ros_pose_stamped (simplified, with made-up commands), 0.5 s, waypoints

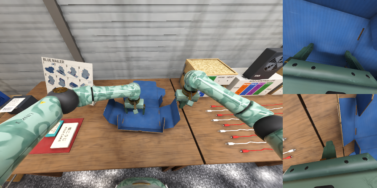R 497 -245 99, 1 -1 -100, 6 100 -1, 0. L 509 43 15, 0 0 -100, 8 100 0, 103. Base. Head 0 46. Camera 146 -1 568, 70 0 -72, 0 -100 0
right_pose: {position: {x: 0.4972, y: -0.2450, z: 0.0993}, orientation: {x: 0.031, y: 0.999, z: -0.003, w: 0.007}}
right_gripper: {position: 0.0000}
left_pose: {position: {x: 0.5090, y: 0.0429, z: 0.0148}, orientation: {x: 0.038, y: 0.999, z: 0.000, w: 0.002}}
left_gripper: {position: 0.1034}
base: {forward: 0.0000, left: 0.0000, turn_left: 0.000}
head: {pan: 0.001, tilt: 0.802}

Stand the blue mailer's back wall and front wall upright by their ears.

right_pose: {position: {x: 0.5887, y: -0.2189, z: 0.1115}, orientation: {x: 0.024, y: 1.000, z: 0.000, w: 0.012}}
right_gripper: {position: 0.0583}
left_pose: {position: {x: 0.5089, y: 0.0448, z: 0.0035}, orientation: {x: 0.039, y: 0.999, z: -0.002, w: 0.000}}
left_gripper: {position: 0.1040}
base: {forward: 0.0001, left: -0.0004, turn_left: 0.000}
head: {pan: -0.009, tilt: 0.808}
